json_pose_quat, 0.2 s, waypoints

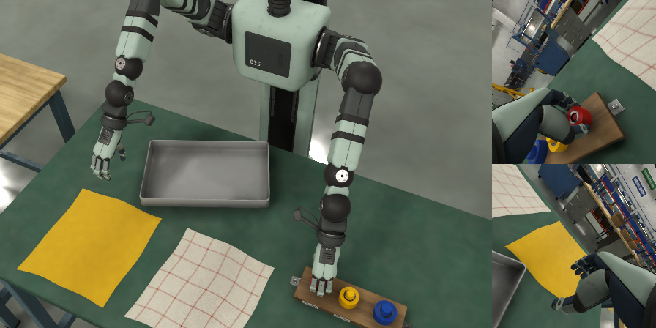R 613 -231 128, 0 0 -100, 100 -2 0, 59, tips 13 4 104, 18 75 105, 3 75 105, -11 75 102. L 656 364 49, 0 2 -100, -97 -23 0, 30, tips 14 -20 104, 19 -62 105, 4 -63 105, -11 -56 102. Base. Camera 1231 435 1159, -58 -26 -77, -42 91 0
{"right": {"position": [0.613, -0.231, 0.128], "rotation": [0.001, 0.716, 0.698, 0.001], "gripper": 0.059, "thumb": [0.013, 0.004, 0.104], "index": [0.018, 0.075, 0.105], "middle": [0.003, 0.075, 0.105], "ring": [-0.011, 0.075, 0.102]}, "left": {"position": [0.656, 0.364, 0.049], "rotation": [0.008, -0.783, 0.622, 0.007], "gripper": 0.030, "thumb": [0.014, -0.020, 0.104], "index": [0.019, -0.062, 0.105], "middle": [0.004, -0.063, 0.105], "ring": [-0.011, -0.056, 0.102]}, "base": [0.000, 0.000, 0.000]}

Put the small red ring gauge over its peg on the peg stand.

{"right": {"rotation": [0.004, 0.713, 0.701, 0.000], "thumb": [0.013, 0.003, 0.105], "index": [0.018, 0.076, 0.106], "middle": [0.003, 0.074, 0.105], "ring": [-0.011, 0.076, 0.102]}, "left": {"position": [0.656, 0.364, 0.030], "rotation": [0.003, -0.783, 0.622, 0.001], "gripper": 0.015, "thumb": [0.018, -0.058, 0.086], "index": [0.017, -0.036, 0.096], "middle": [0.004, -0.047, 0.100]}, "base": [0.000, 0.001, 0.000]}
